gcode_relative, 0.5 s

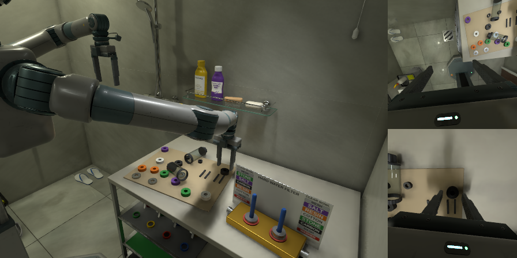R 708 -455 54, 0 0 -100, -5 -100 0, 60. L 490 103 446, 0 0 -100, 0 -100 0, 128. Base. Camera -158 -860 678, 75 52 -41, 57 -82 1

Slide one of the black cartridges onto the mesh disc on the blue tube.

T1 G91 G1 X0.5 Y-1.5 Z-16.4
